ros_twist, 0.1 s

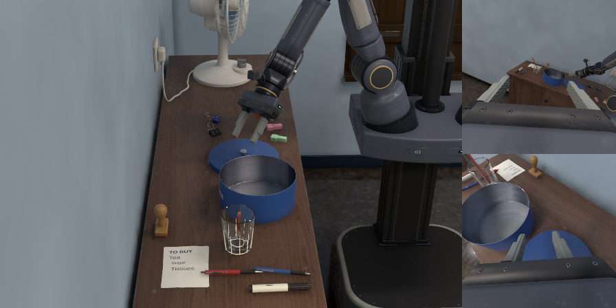R 263 -577 911, 58 -45 -68, -62 -79 -1, 50. L 403 56 1147, 32 -94 -13, -94 -34 9, 110. Camera 2080 -631 1925, -86 1 -51, 1 100 -1

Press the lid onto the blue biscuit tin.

right_twist: {linear: {x: -0.152, y: 0.015, z: -0.074}, angular: {x: 0.05, y: 0.10, z: -0.29}}
right_gripper: {position: 0.050}
left_twist: {linear: {x: 0.000, y: 0.000, z: 0.000}, angular: {x: 0.00, y: 0.00, z: 0.00}}
left_gripper: {position: 0.110}
